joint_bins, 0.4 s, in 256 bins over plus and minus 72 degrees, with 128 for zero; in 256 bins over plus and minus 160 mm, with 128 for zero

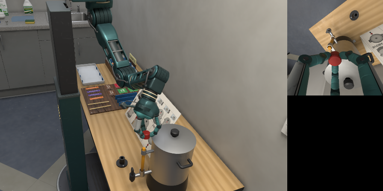R joints 79 46 78 -39 -103 -121, 119 -547 1085, 2 -7 -100, 89 46 -2, 26, tips 0 -21 152, 18 10 153, -19 11 152. Torso joints 778. Base. Camera -227 -1228 1734, 37 77 -52, 92 -39 6

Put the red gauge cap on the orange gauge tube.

131 138 101 128 134 137 19 128 128 128 128 128 128 128 128 128 128 128 128 128
